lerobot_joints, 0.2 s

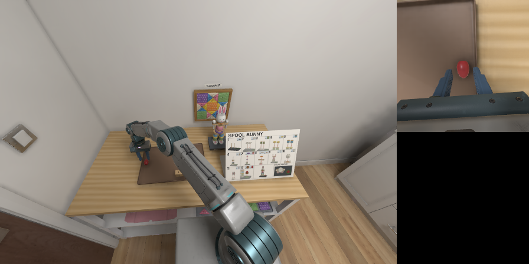R joints -34 73 18 47 -12 70 -138, 548 451 822, -18 -2 -98, -6 100 -1, 39. Torso joints 547. Base. Camera 6 145 1562, 71 -5 -70, -7 -100 0
{"j1.pos": -33.9, "j2.pos": 73.2, "j3.pos": 18.0, "j4.pos": 46.6, "j5.pos": -11.8, "j6.pos": 70.4, "j7.pos": -137.7, "grip.pos": 35, "t1.pos": 546.7, "forward.pos": 0.0, "left.pos": 0.0, "turn_left.pos": 0.0}

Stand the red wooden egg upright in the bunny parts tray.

{"j1.pos": -33.9, "j2.pos": 73.3, "j3.pos": 18.0, "j4.pos": 47.0, "j5.pos": -11.9, "j6.pos": 69.8, "j7.pos": -137.7, "grip.pos": 35, "t1.pos": 546.7, "forward.pos": 0.0, "left.pos": 0.0, "turn_left.pos": 0.0}
